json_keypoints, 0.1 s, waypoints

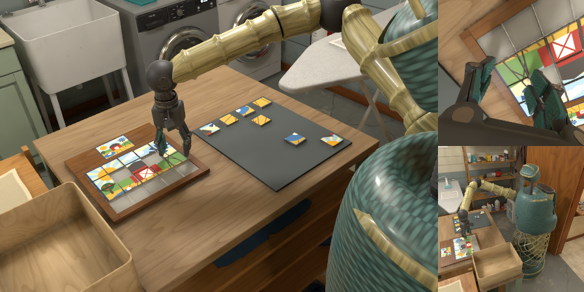R 768 36 66, 1 0 -100, 75 67 0, 62. Base. Camera -112 534 794, 64 -48 -59, -65 -76 -8
{"arm": {"points": [766.8, 35.8, 186.0, 737.1, 8.4, 65.8, 797.9, 62.9, 66.1]}, "base": [0.0, 0.0, 0.000]}

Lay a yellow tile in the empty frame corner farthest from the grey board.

{"arm": {"points": [717.3, -50.6, 185.7, 676.9, -55.8, 65.6, 758.0, -47.0, 65.7]}, "base": [0.0, 0.0, -0.001]}
